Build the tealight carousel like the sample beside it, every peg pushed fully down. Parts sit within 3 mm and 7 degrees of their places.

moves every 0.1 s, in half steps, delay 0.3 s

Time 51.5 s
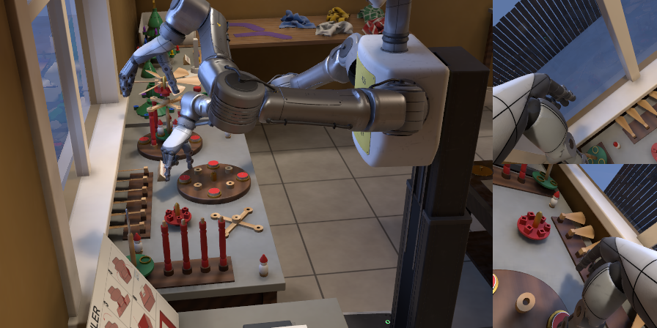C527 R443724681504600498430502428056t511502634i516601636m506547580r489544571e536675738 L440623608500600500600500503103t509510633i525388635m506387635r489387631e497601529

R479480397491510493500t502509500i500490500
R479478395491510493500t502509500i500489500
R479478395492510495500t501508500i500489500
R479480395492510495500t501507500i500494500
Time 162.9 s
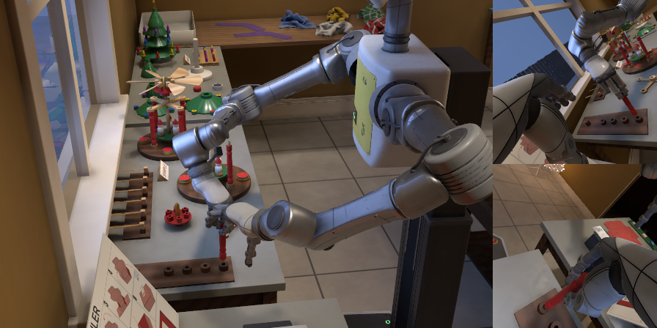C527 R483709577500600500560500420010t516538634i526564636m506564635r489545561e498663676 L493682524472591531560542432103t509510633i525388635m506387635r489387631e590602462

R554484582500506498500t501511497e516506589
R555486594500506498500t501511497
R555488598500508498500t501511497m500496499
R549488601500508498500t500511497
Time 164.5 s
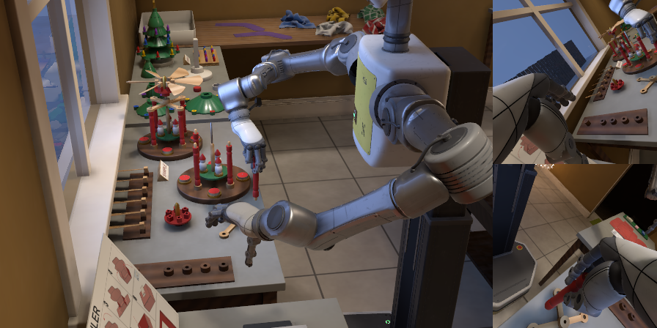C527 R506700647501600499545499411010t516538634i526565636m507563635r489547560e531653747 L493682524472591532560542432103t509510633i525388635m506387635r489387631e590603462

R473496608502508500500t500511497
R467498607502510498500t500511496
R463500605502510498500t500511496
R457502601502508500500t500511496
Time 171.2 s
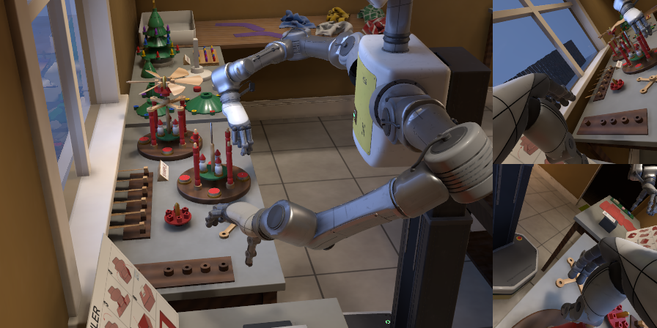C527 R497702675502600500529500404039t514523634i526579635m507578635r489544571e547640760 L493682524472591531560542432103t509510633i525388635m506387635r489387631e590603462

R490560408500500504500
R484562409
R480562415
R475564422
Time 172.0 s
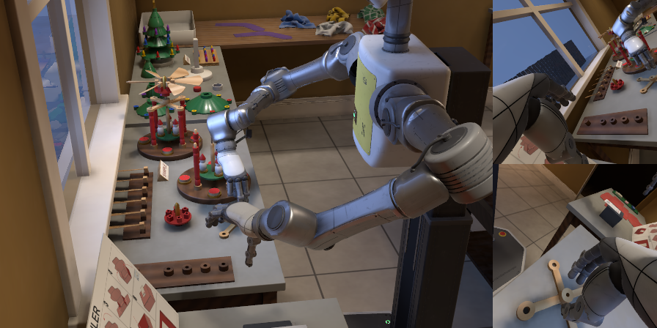C527 R493727638501600501529500404039t514523634i526579635m507578635r489544571e529669737 L493682524472591531560542432103t509510633i525388635m506387635r489387631e590602462

hold
hold
R502500502
hold
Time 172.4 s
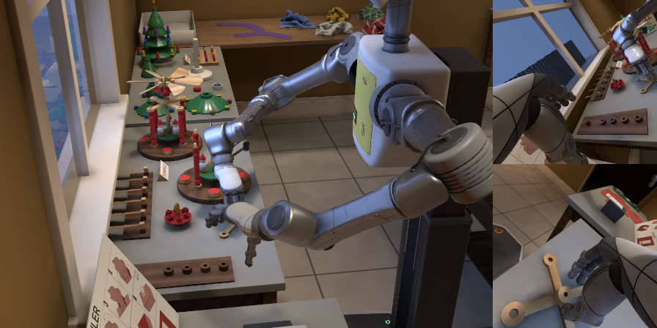C527 R491733635501600500529500404039t514523634i526579635m507578635r489544571e527674731 L493682524472591531560542432103t509510633i525388635m506387635r489387631e590602462

hold
R500500504
hold
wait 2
R504510500
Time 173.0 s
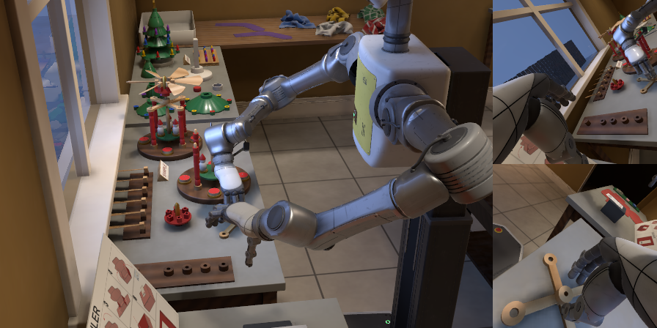C527 R491733635501600500529500404039t514523634i526579635m507578635r489544571e528674731 L493682524472591531560542432103t509510633i525388635m506387635r489387631e590602462

R504522500498500502500
R504526500
R502520502
R502512502
hold
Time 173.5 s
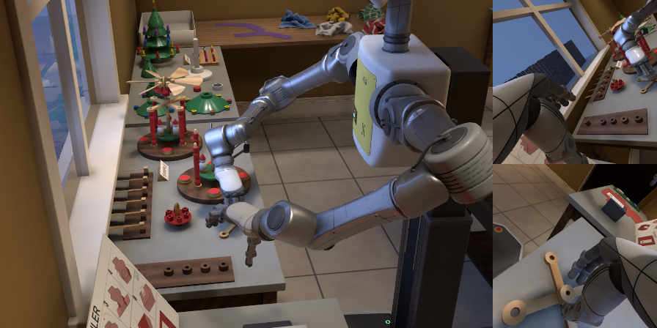C527 R491736635500600500529500404039t514523634i526579635m507578635r489544571e528675731 L493682524472591531560542432103t509510633i525388635m506387635r489387631e590602462

hold
hold
hold
hold
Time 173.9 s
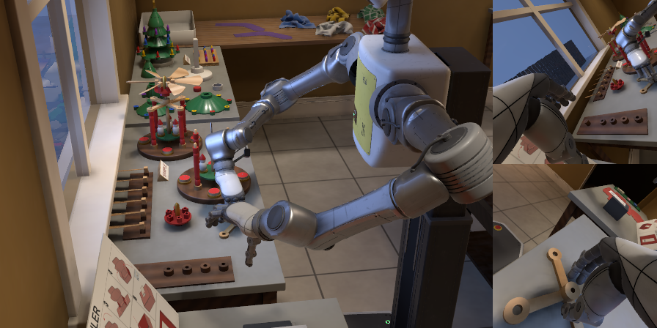C527 R491739635500600500529500404039t514523634i526579635m507578635r489544571e529677730 L493682524472591531560542432103t509510633i525388635m506387635r489387631e590602462

R500496502
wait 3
Rt501504500i500497500m500497500
Rt501507500i500493500m500493500
Rt502510500i500490500m500490500
Rt501504500i500495500m500495500
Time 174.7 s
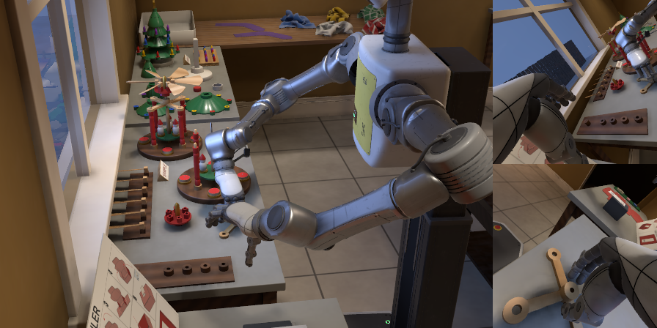C527 R491738635500600500529500404039t514523634i526578635m507578635r489544571e529677730 L493682524472591531560542432103t509510633i525388635m506387635r489387631e590602462

Rt501504500i500495500m500496500
Rt500502499i500498499m500499499
Rt500507498i499496499m500496499r500500498
Rt501513496i499494498m500495498r500500497
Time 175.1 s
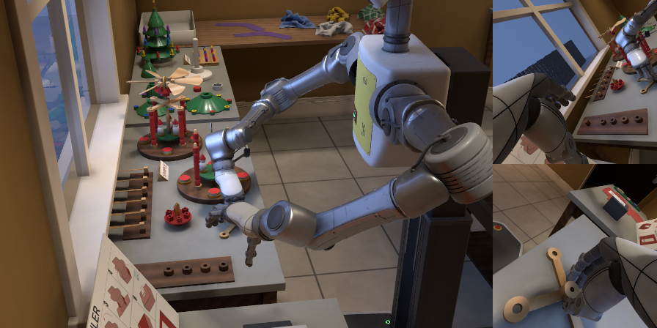C527 R491738635500600500529500404023t515531634i526570636m507570635r489544571e529677730 L493682524472591531560542432103t509510633i525388635m506387635r489387631e590602462

R502492502t501513496m500494498r500500497
R502482502t501513497i499493498r500500497
R500460504500502500500t501512497i499492498m499494498r500500497
R501436508t501512497r500500497
R497414514500504500500t501512497r500500497
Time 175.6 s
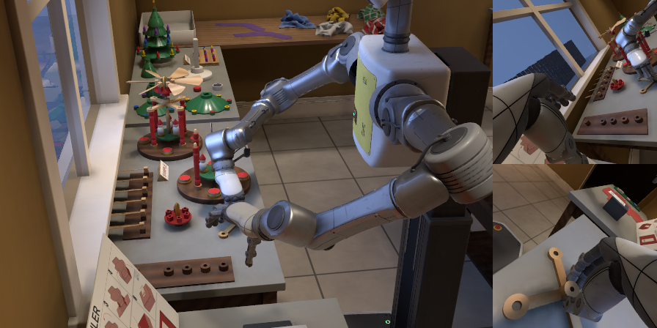C527 R491738635500600500529500404020t516533633i526569635m507568635r489544568e529677730 L493682524472591531560542432103t509510633i525388635m506387635r489387631e590602462

R494398524500504500500t501512497r500501497
R491394537500506500500t500512497r500501497
R485394549500506500500t500513496
R482400559500506498500t500513496r500501498
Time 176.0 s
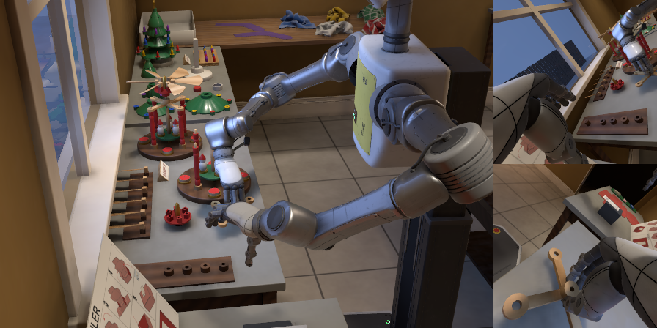C527 R490726636499600500527500404019t516533634i526569635m506567635r490544564e527671733 L493682524472591531560542432103t509510633i525388635m506387635r489387631e590602462

R479408570500506498500t500513496
R477414578500506498500t500512497r499502499
R476420584500506500500t500512497
R472426588500506500500t500512497
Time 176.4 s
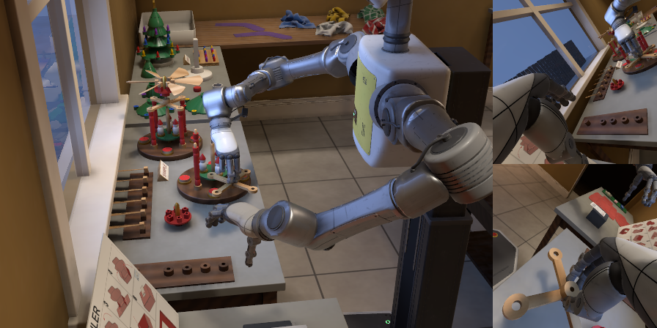C527 R487705645499600500523500403019t516533634i526569635m506567635r489545561e527658742 L493682524472591532560542432103t509510633i525388635m506387635r489387631e590602462

R470432590500506498500t500513496
R468436594500506498500t500513496
R469442598502506500500t500513496
R469454600502506500500t500512497e528454524
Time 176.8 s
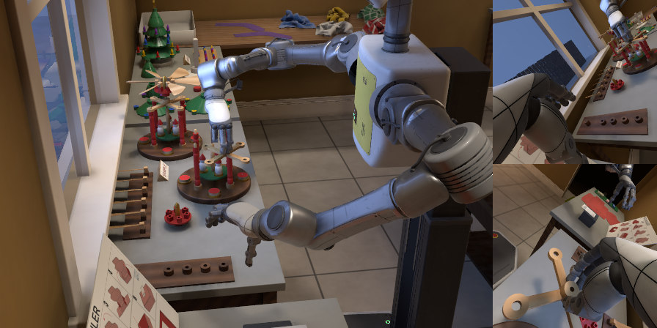C527 R482689661499600499519500402019t516533634i526569635m506567635r489547560e532644751 L493682524472591532560542432103t509510633i525388635m506387635r489387631e590602462

R469464602500506500500t500512497
R472484590t500512497
R480504566502502500500t500513496
R491516537t500513496
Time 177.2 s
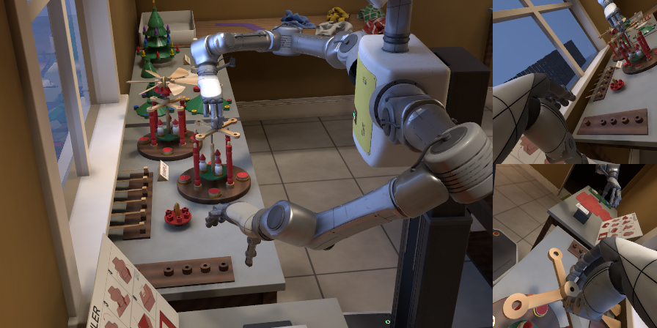C527 R475677681499600499515500401019t516533634i526569635m506567635r488547560e538634757 L493682524472591531560542432103t509510633i525388635m506387635r489387631e590602462

R497510516t500513496
Rt499512497
Rt499512497
Rt499512497
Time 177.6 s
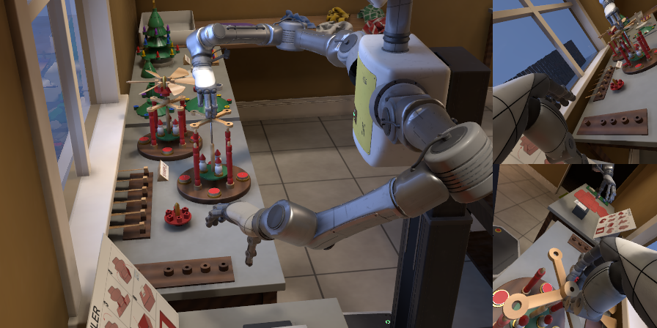C527 R470677695499600499513499401019t516533634i526569635m506567635r488547560e541632759 L493682524472591531560542432103t509510633i525388635m506387635r489387631e590603462

R502500500t499513496m501496498
Rt499513496
Rt499513496
R502498500t499512497
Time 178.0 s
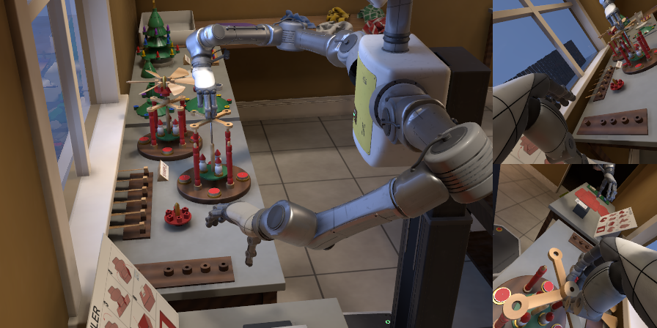C527 R470677696499600500513500401019t516532634i526569635m506567635r488547560e541632759 L493682524472591531560542432103t509510633i525388635m506387635r489387631e590602462

Rt499512497
R504498498t499512497
Rt499513497
Rt499513497
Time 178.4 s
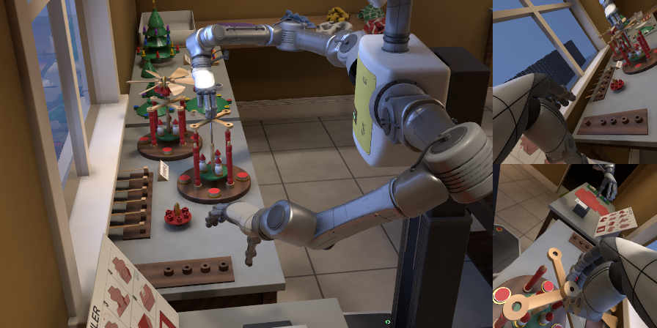C527 R470677696499600500513500401019t516533634i526569635m507568635r488547560e541632759 L493682524472591531560542432103t509510633i525388635m506387635r489387631e590602462

Rt499513497
Rt499512496
R500502500500504498500t499512496
R500506500500506496500t499512496m499496499
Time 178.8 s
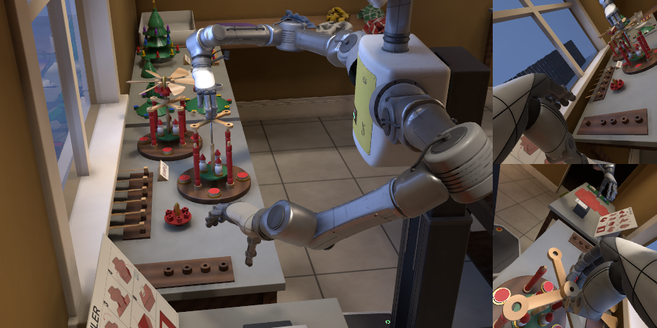C527 R470677695499600500513500401019t516533634i526569635m507568635r488547560e541632759 L493682524472591531560542432103t509510633i525388635m506387635r489387631e590602462

R500506500500504496500t499512497
Rt499512497
R502502500t499512496m500495498
R504504502t499512496
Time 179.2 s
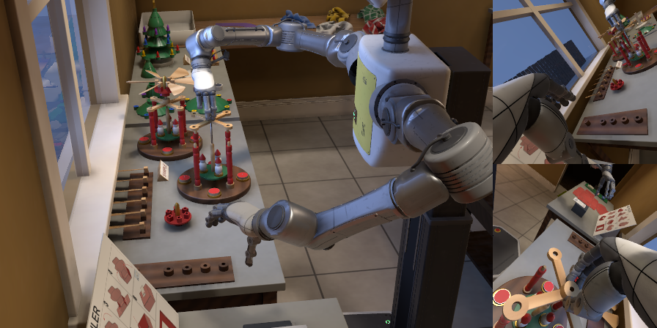C527 R470678695501600500510500401019t516533634i526569635m507568635r488547560e541632759 L493682524472591531560542432103t509510633i525388635m506387635r489387631e590602462

R504506502t499512496
R502504502t499512497
R502502500t499512497
R502500500t499512497
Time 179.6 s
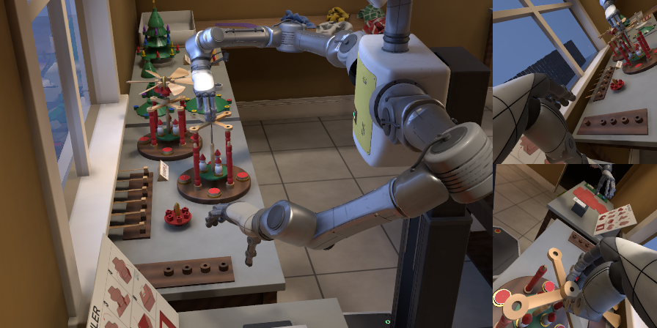C527 R470679695502600500510500401019t516533634i526569635m507568635r488547560e541633759 L493682524472591531560542432103t509510633i525388635m506387635r489387631e590602462

Rt499513497
Rt499513497
Rt499512497
Rt499512496
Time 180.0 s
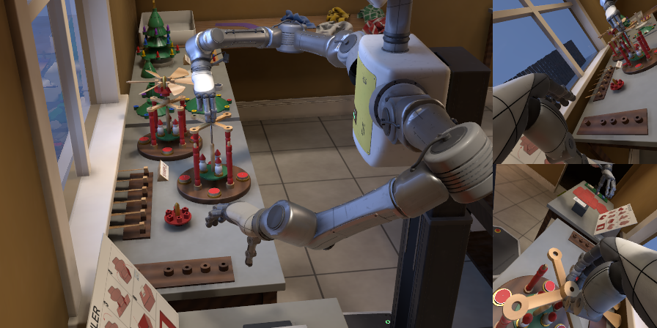C527 R470680695502600500510500401019t516532634i526569635m507567635r488547560e541633759 L493682524472591531560542432103t509510633i525388635m506387635r489387631e590602462

R502500500t499512497
R502510500t499512497
R502522500t499512497
R502530502t499513496
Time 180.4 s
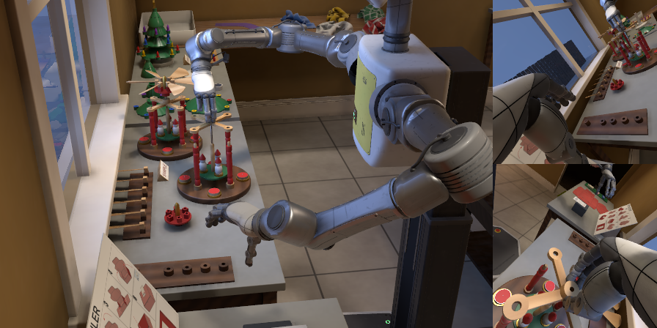C527 R470680695502600500510500401019t516533634i526569635m507568635r488547560e541633759 L493682524472591531560542432103t509510633i525388635m506387635r489387631e590602462

R502532502t499513496m500496499
R504530500500498502500t499512496
R504526500t499512496
R502514500t498512496m500495498
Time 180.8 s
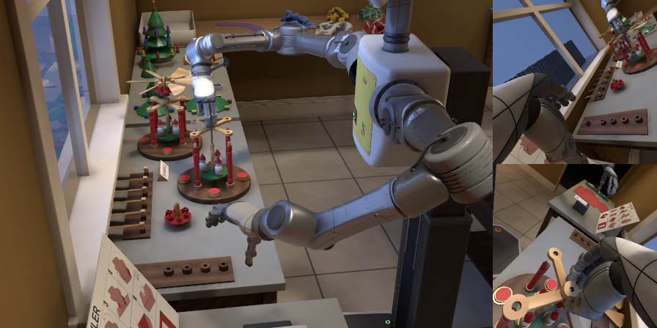C527 R470685695502600500510500401019t516533634i526569635m507568635r488547560e541635758 L493682524472591531560542432103t509510633i525388635m506387635r489387631e590602462

Rt498512497
R502500500t498512497
Rt498512497
Rt499512496
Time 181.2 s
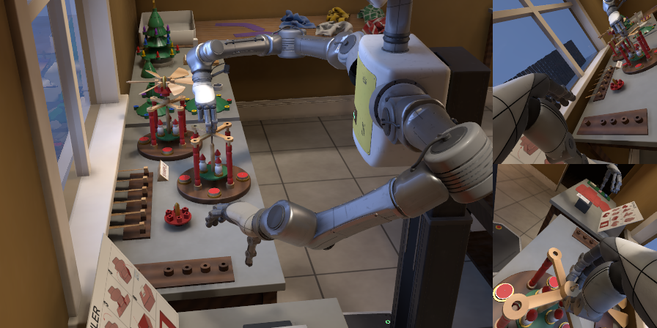C527 R470689695501600500511500401019t516533634i526569635m507568635r488547560e541638758 L493682524472591531560542432103t509510633i525388635m506387635r489387631e590602462

Rt498512496
R502498502t498512496
R502498502498502502500t498512497
R504498502496502502500t498512497
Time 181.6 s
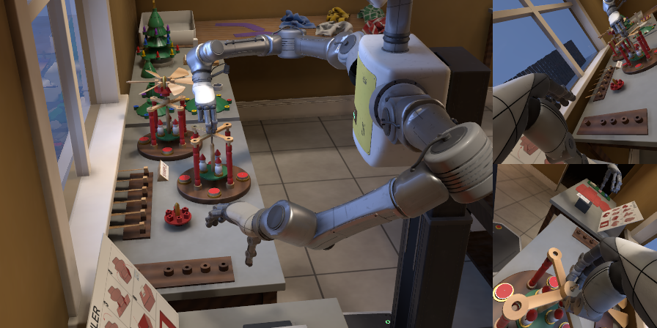C527 R470690695501600500511500401019t516533634i526569635m507568635r488547560e541638758 L493682524472591531560542432103t509510633i525388635m506387635r489387631e590602462

R504502502496500502500t498512497
R502506502t498512497
R500506500t498512497
Rt498512497
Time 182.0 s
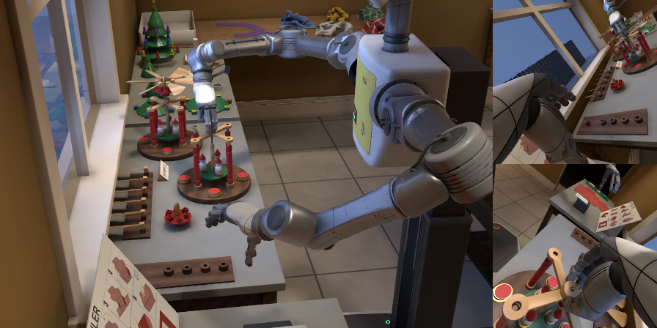C527 R470690695500600498510498401019t516532634i526569635m507568635r488547560e542638758 L493682524472591531560542432103t509510633i525388635m506387635r489387631e590602462

R502500500t498512496
Rt498512496
Rt498512496
Rt498512497
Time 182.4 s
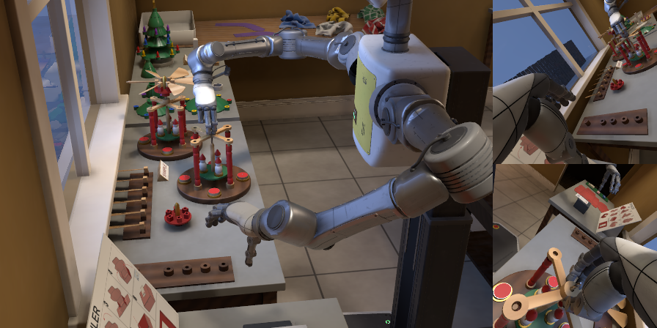C527 R470691695500600498511498401019t516532634i526569635m507568635r488547560e543639758 L493682524472591531560542432103t509510633i525388635m506387635r489387631e590603462

Rt498512497
R502504500t498512497
R502510500t498512497
R504514502498500500500t498512497
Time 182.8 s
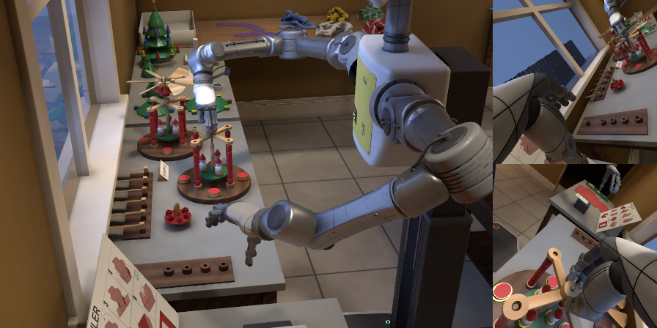C527 R470691695500600498511498401019t516532634i526569635m507568635r488547560e543639758 L493682524472591531560542432103t509510633i525388635m506387635r489387631e590603462

R504512502t498512497
Rt498512496
R502502500t498512496
Rt498512496
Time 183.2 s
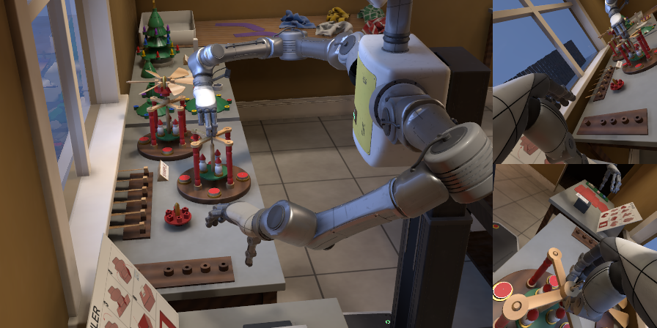C527 R470693695500600497511497401019t516532634i526569635m507568635r488547560e543640758 L493682524472591531560542432103t509510633i525388635m506387635r489387631e590603462

Rt498512497
Rt498512497
Rt498512497
Rt499509498i499494498m500497499
Rt500503499i500498499m500499499
R502498500t500499500i500501500m500501500
hold
Ri500501500m500501500
Rt500499500i500501500m500501500
R502496502t500497500i500503500m500503500
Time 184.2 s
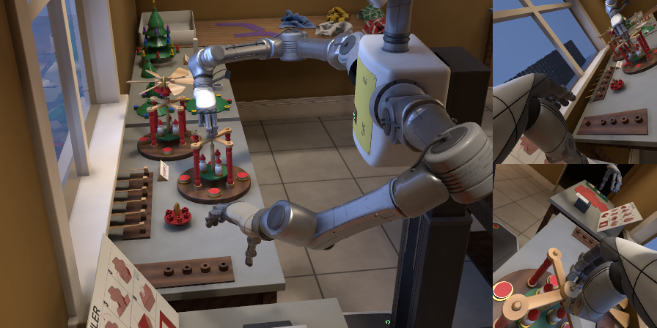C527 R470694695500600497511497401022t515531634i526570635m507569635r488547560e543641758 L493682524472591531560542432103t509510633i525388635m506387635r489387631e590603462

R502492502t499493500i500507500m500508500r500499503
R502486500t499493500i500507500m500508500r501497506
R502478500m500506500r501497507
R502470500r500498507e494482500
R502456502
R502444500r500500503
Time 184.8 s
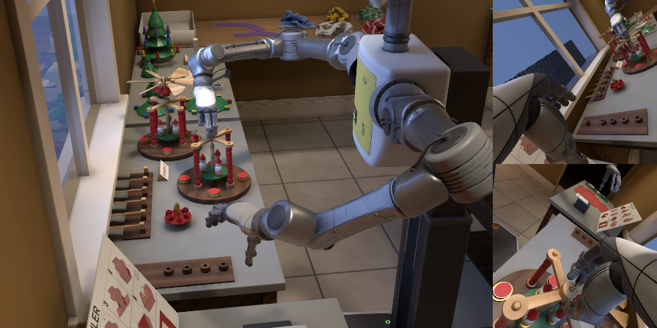C527 R470693695500600497511497401035t514525634i526577635m507576635r489545563e543640758 L493682524472591531560542432103t509510633i525388635m506387635r489387631e590603462

R502446500i499500500
R502458502
R502478502
R502492500
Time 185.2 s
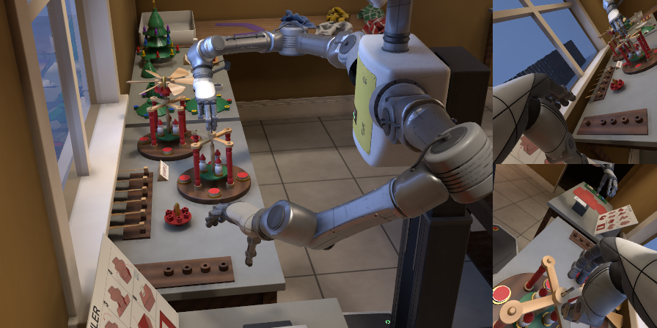C527 R470685695500600497511497401039t514523634i526578635m507578635r489543570e543635759 L493682524472591531560542432103t509510633i525388635m506387635r489387631e590603462

hold
hold
Ri500501500
Rt499496501i499505501m499496498
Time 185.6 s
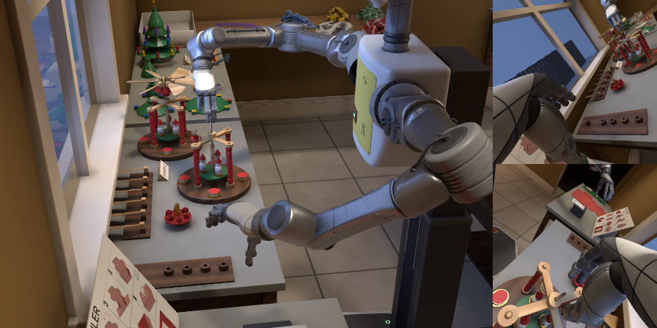C527 R470679695500600497511497401039t514523634i525578635m507578635r489543571e542633759 L493682524472591531560542432103t509510633i525388635m506387635r489387631e590603462

Rt497487502i497516502m498482486
Rt496476501i495523501m499470465
Rt496473498i494526498m500476456
Rt497481497i494518497m501489463
Rm501497484
Rm501499493
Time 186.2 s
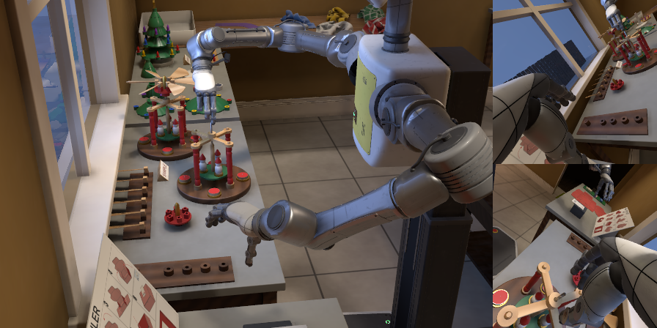C527 R470679695500600497511497401051t512509636i522594637m505558618r489543571e542633759 L493682524472591531560542432103t509510633i525388635m506387635r489387631e590603462

Rm500500497
R500498498t501504501i500498501
R492500478500498500500t501508501i500495501
R483504455500494500500t502510501i500491501
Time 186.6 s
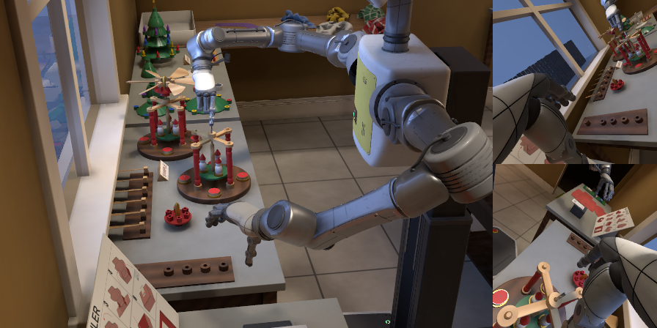C527 R470679695500600497511497401072t509491633i517611635m507546583r489543571e542633759 L493682524472591531560542432103t509510633i525388635m506387635r489387631e590603462

R473518430500486500500t502510500i500490500
R466532414502480500500t502510500i500490500
R461542406502478500500t502510500i500491500
R461546406500476502500t502510500i500490500e419538425
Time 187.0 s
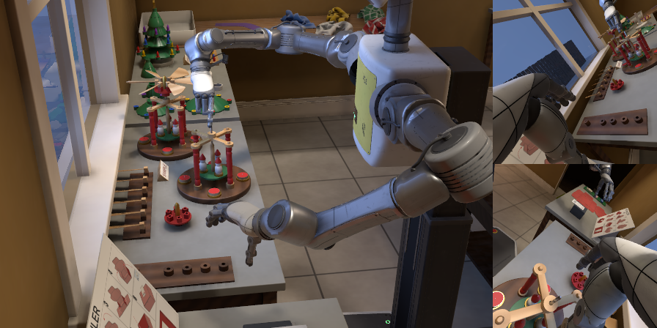C527 R468680691500600497512497401062t510498634i517605636m506547581r489543571e539635757 L494682524472591531560542432103t509510633i525388635m506387635r489387631e590603462

R464550408500476502500t502510500i500489500
R466554410500476502500t502510500i500490500
R466558412502476502500t502509500i500490500
R466560414502478502500t501508500i499490500
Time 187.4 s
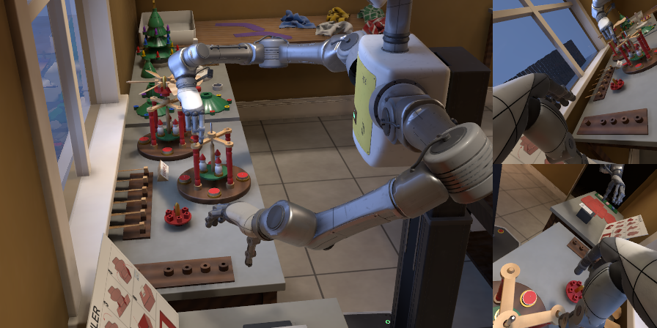C527 R461688673501600498527498404043t512511634i517592636m506547581r489543571e523644744 L493682524472591531560542432103t509510633i525388635m506387635r489387631e590602462

R466562416500478502500t501507500
R466564418500476502500t501507500i500494499
R471570426500476504500t500499500i501495499
R475572436500480504500t500503499i501491498m500500498r500500499
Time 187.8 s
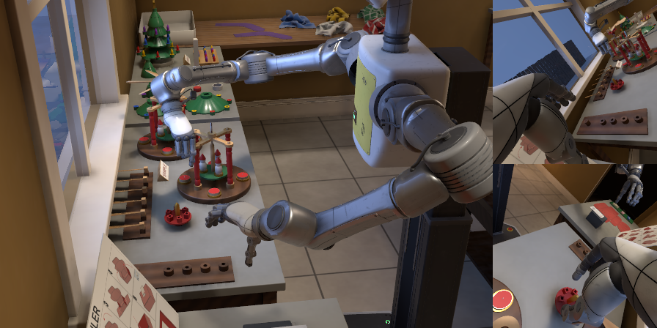C527 R453700654501600499543499410025t514522634i516579636m506547580r489543571e509651726 L493682524472591531560542432103t509510633i525388635m506387635r489387631e590602462

R485566461500486502500t500501500i499498500m500501500r500500501
R493552482500492502500t500501500i499501500
R500530498t500506499i500497499m500500499r500500499
R502510502t500501500i500500501m500500501r500500499
